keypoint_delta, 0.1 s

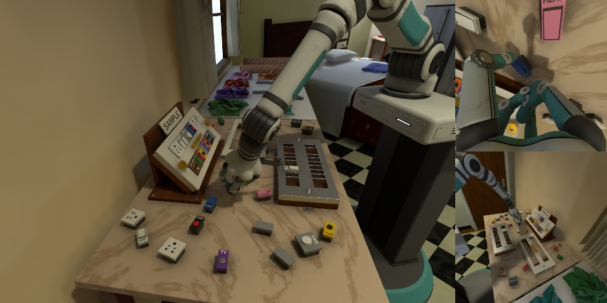R 1 457 575, -26 92 30, -75 1 -66, 43, tips 0 -55 147, -20 7 91, 6 12 146, -13 15 149, 14 4 117. Base. Camera 1294, -2 51 86, 100 5 0

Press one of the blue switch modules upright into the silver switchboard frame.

R479493523544518458537518452t500500500i500499502m500500500r500500500l502501497 B500500500
